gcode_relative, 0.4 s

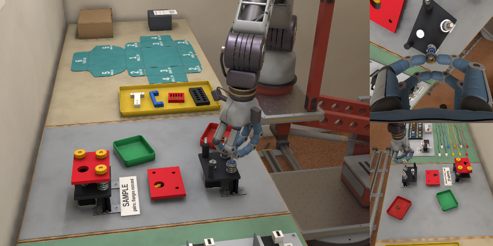R 578 544 920, 0 -1 -100, -84 -54 1, 18, tips 19 -17 131, 18 17 131, -18 6 130, -18 -6 129. Camera 839 1392 1502, -14 -86 -50, -99 16 0

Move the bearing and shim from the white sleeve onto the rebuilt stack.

G91 G1 X-0.2 Y0.2 Z-3.1 A0.0 B0.0 C-1.0 S3.4
